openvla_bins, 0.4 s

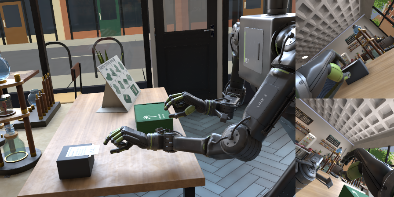R 85 50 1130, -88 45 14, -47 -85 -25, 23, tips 15 28 125, 24 66 126, 6 66 125, -10 40 66, -21 40 59. L -138 175 1068, -84 53 12, 55 79 27, 14, tips 15 -26 125, 15 -67 126, 6 -44 75, -10 -40 66, -22 -39 60. Base. Camera 1329, -7 -95 -29

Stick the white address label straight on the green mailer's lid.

128 128 128 128 128 128 60 128 128 128 128 128 128 128 128 128 128 128 128 128 128 128 102 130 126 128 128 128 38 128 128 128 128 128 128 128 128 128 128 128 128 128 128 128 128 128 128
